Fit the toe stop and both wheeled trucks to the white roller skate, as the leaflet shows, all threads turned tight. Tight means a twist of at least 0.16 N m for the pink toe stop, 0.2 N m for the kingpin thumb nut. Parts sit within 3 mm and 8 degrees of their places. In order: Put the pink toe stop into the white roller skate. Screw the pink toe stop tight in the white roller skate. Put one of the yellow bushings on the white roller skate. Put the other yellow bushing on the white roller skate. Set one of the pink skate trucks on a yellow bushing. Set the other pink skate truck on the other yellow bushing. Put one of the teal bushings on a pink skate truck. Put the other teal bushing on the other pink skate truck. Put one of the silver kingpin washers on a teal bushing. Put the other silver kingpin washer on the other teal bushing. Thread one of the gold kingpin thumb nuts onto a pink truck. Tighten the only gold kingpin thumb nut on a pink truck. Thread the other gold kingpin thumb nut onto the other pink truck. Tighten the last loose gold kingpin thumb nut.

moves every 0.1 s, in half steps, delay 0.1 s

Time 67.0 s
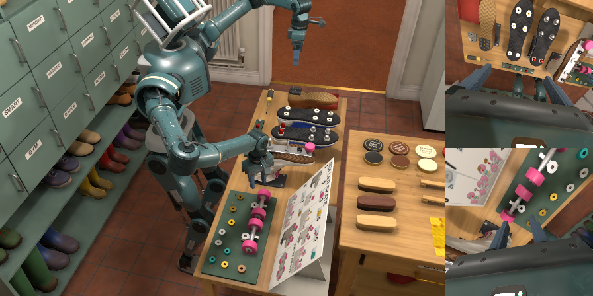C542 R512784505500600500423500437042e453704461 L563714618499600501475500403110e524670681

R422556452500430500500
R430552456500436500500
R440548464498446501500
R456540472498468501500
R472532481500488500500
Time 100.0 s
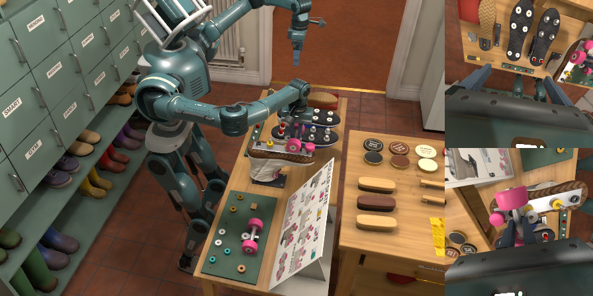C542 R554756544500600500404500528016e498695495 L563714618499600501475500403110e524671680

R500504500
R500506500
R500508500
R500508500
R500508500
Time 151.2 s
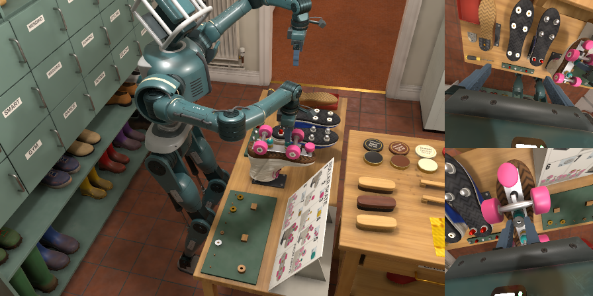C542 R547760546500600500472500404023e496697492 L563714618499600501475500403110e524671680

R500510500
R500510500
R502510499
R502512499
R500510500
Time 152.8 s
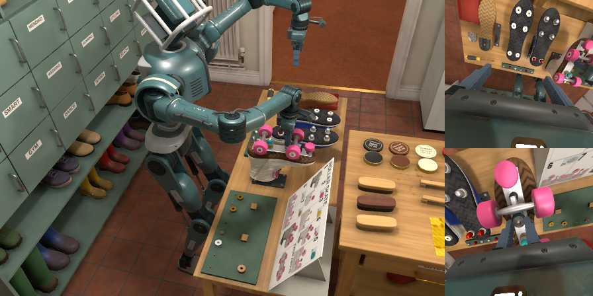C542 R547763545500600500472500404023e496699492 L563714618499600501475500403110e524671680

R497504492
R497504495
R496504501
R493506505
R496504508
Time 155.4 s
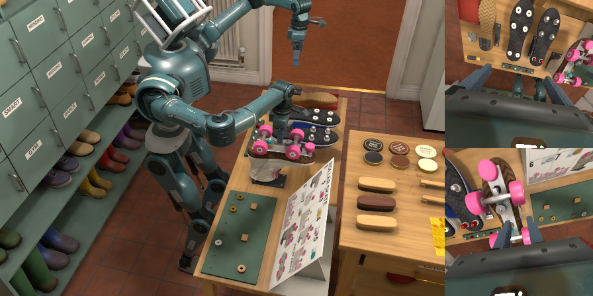C542 R536752533501600500472500404040e484694479 L563714618499600501475500403110e524671680

R432528428
R433536429
R435542428
R436546430
R437548431e415514466
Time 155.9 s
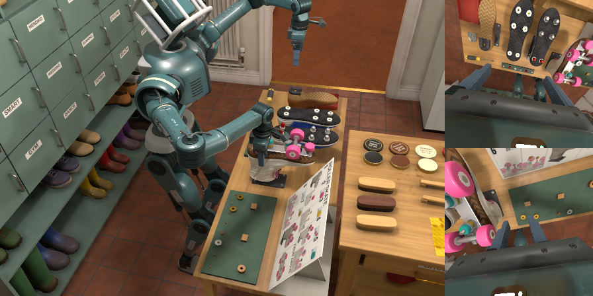C542 R516764511501600500472500404039e461700464 L563714618499600501475500403110e524671680

R439552433
R439552433
R439556433
R443558435
R444560437
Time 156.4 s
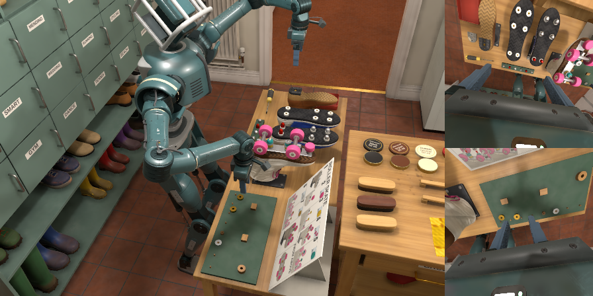C542 R501778494501600500472501404039e437705458 L563714618499600501475500403110e524671680

R442560438
R444562437
R445564439
R446566440
R451564447
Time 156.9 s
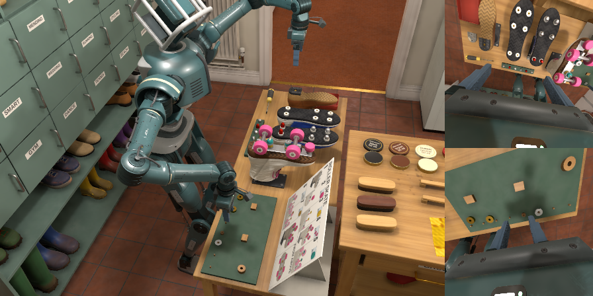C542 R483797476500600500472500404039e421707459 L563714618499600501475500403110e524671680

R458558454
R468548464
R477538474
R485528486
R495518493
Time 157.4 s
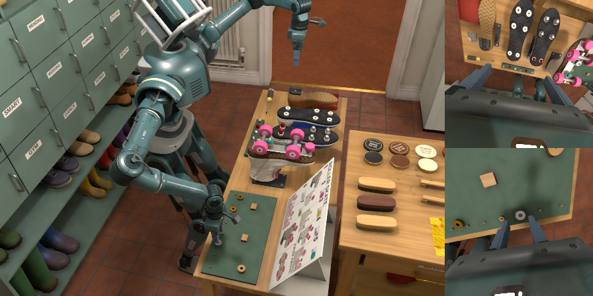C542 R476808468500600500472500404039e418707460 L563714618499600501475500403110e524671680

R499508498
R500502500
hold
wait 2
R501508502e516492499 Le501492502
R503516500
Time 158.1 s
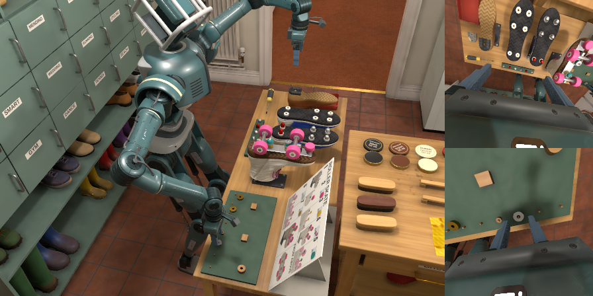C542 R476809468500600500472500404039e419707459 L563714618499600501475500403110e524670680

R503522500
R498526501
R500520500
R502514499
R501508502
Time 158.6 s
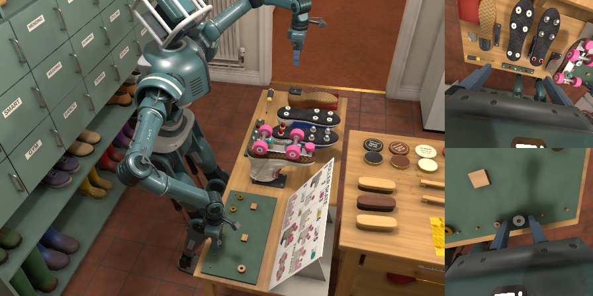C542 R477815468500600500472500404039e424708459 L563714618499600501475501403110e524670680

R500506500
hold
hold
R500500500500500500460
hold
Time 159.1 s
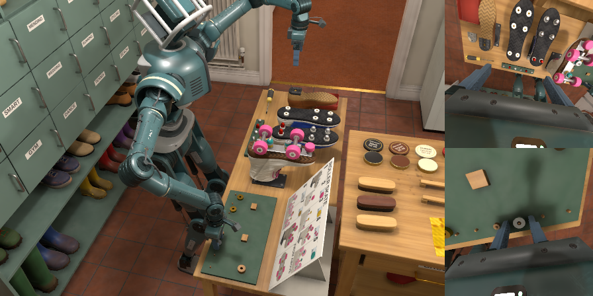C542 R477816468500600500472500404036e425708459 L563714618499600501475500403110e524670680

hold
hold
hold
hold
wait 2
R501484502
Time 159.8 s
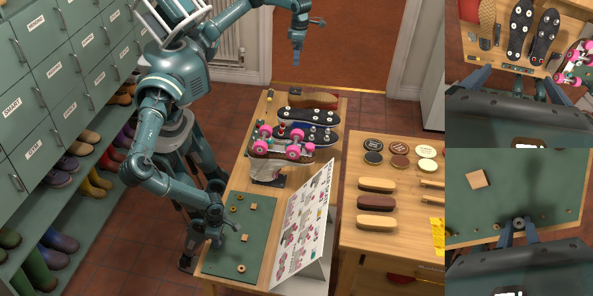C542 R477816468500600500472500404023e425708459 L563714618499600501475500403110e524670680

R502466503
R508450514
R517438527
R526426538
R533420548
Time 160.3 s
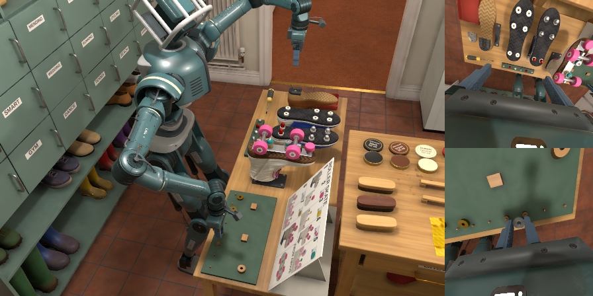C542 R481799475501600500472500404023e419705459 L563714618499600501475501403110e524670680

R535420554
R536424558
R538426558
R541430562
R542434563501500502500
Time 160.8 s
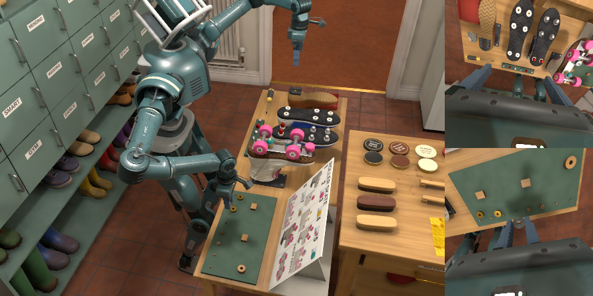C542 R492778492500600500472500404023e426704458 L563714618499600501475501403110e524670680

R543436565
R545438568
R547442570
R546446573e590478513 Le502500499
R547448574
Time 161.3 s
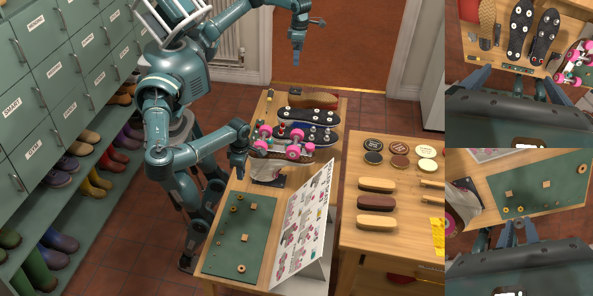C542 R505761511500600500472500404023e448701460 L563714618499600501475501403110e524670680

R551454577
R552460578
R553466580
R553472583
R554482584e587482559
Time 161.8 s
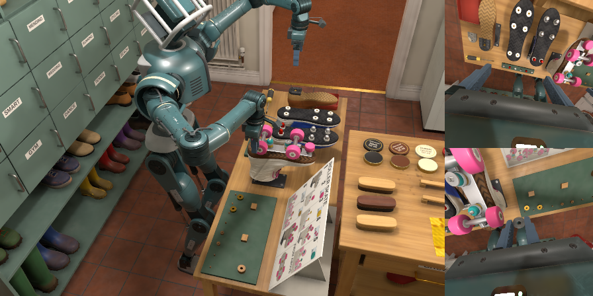C542 R519752533499600500472500404023e474696471 L563714618499600501475501403110e524670680

R553494583e582488565
R549508573e568500559
R541520562e552508549
R527528542
R514530524
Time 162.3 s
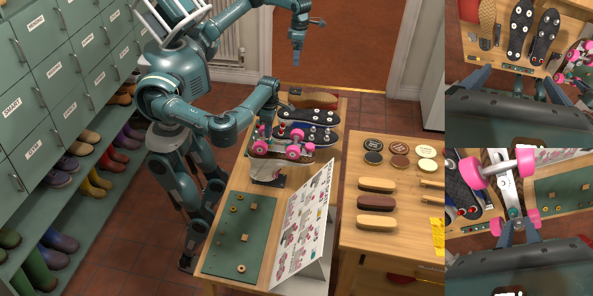C542 R530756550500600500472500404023e491696486 L563714618499600501475500403110e524670680

R508522511
R502514503
hold
hold
hold
R500502500
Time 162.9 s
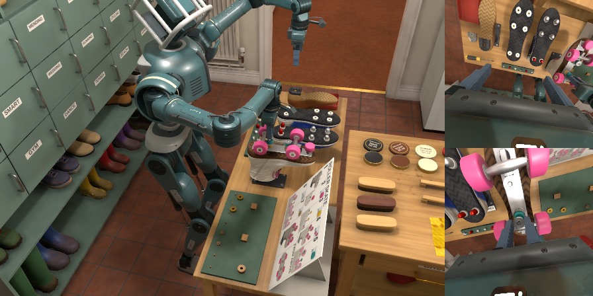C542 R531758551500600500472500404023e492698487 L563714618499600501475500403110e524670680

R500506497
R500508497
R500510500
R500510500
R500510500
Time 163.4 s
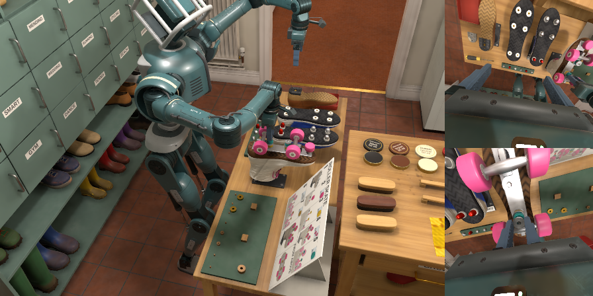C542 R531761550500600500472500404023e492699487 L563714618499600501475500403110e524670680

R500510500
R500512500
R500510500
R500508500
hold
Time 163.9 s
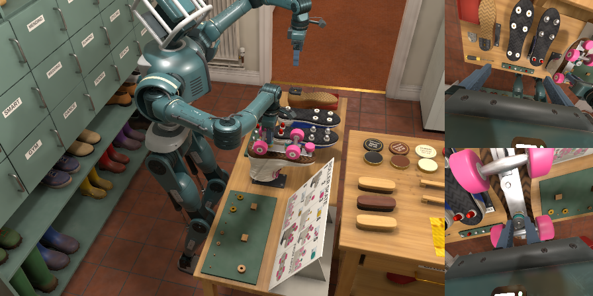C542 R531763550500600500472500404024e492700487 L563714618499600501475500403110e524670680

R500502500
R500500500
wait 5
R499500498
R497502492
hold
R496504498
R495504503
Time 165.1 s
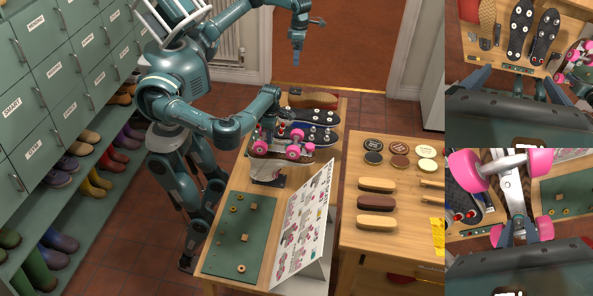C542 R530763550500600501472501404023e492701486 L563714618499600501475500403110e524670681

R495504506
R497504507
R502504506
R505504504
R511504502
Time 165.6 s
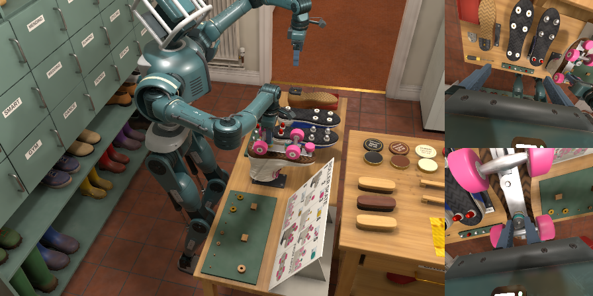C542 R530763551500600500472500404023e493700487 L563714618499600501475501403110e524670680

R507504500
R504502499
R500502500
hold
hold
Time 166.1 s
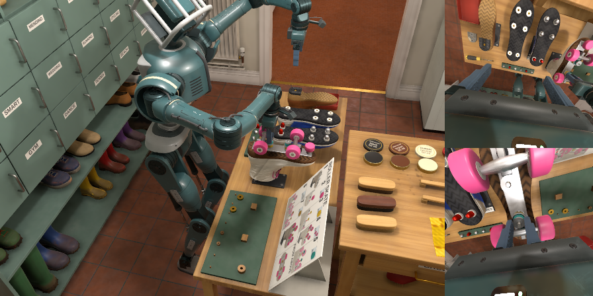C542 R531763551500600500472500404023e493701487 L563714618499600501475500403110e524670680

R500500500500500500510
R500500500500500500508
hold
hold
R500498500
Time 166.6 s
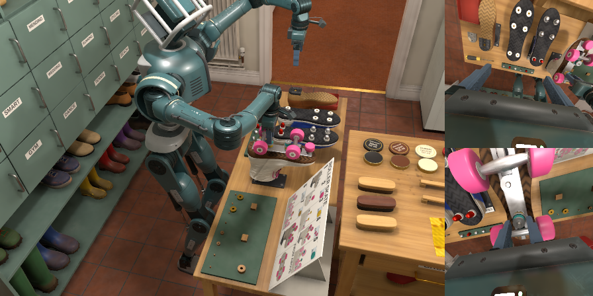C542 R531763551500600500472500404031e492701487 L563714618499600501475500403110e524670680

R500486500
R499470498500496500500
R491452491500484500500
R482440481500468500500
R462442463500446500500
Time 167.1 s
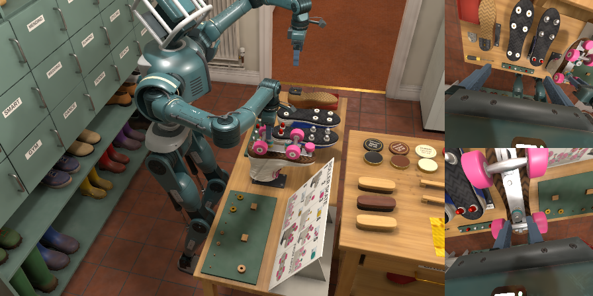C542 R529753548500600500485500401031e490696484 L563714618499600501475500403110e524670680

R443458447500426500511
R434482437500418500500
R430506432498418501500
R433528435498418501500
R438546439501416502500
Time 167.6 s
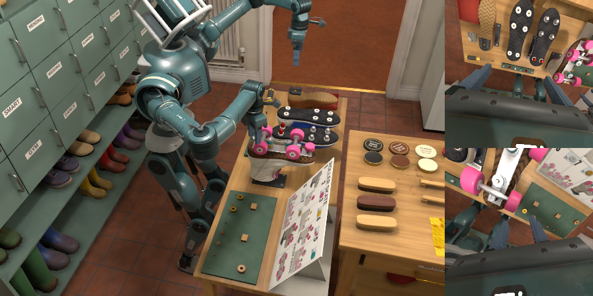C542 R509752530500600500563500422042e471697469 L563714618499600501475500403110e524670680

R445562446501416502500e421526460
R451572454498416501500e432524472 Le500504500
R462580463498416501500e447528481
R469590470500418500500e456530487
R476596480500418500500e478530496
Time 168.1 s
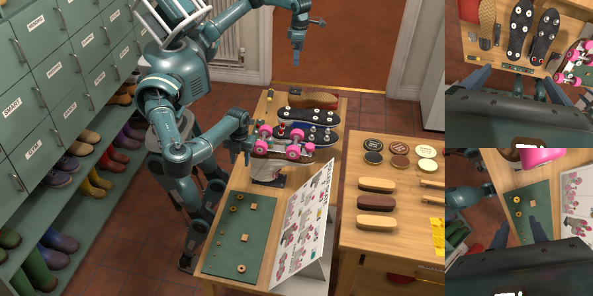C542 R499772520500600500598500482042e454705461 L563714618499600501475500403110e524670680

R484598491500416500500
R496600501500416500500
R500596507500418500500
R504586512500426500500
R507574517500438500500
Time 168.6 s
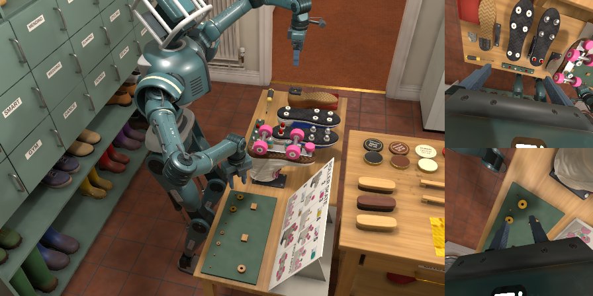C542 R497798520499600500583501556042e458714464 L563714618499600501475501403110e524670681

R507556517502462499500
R508540514502486499500
R504524509500496500500
R502512506
R501506502
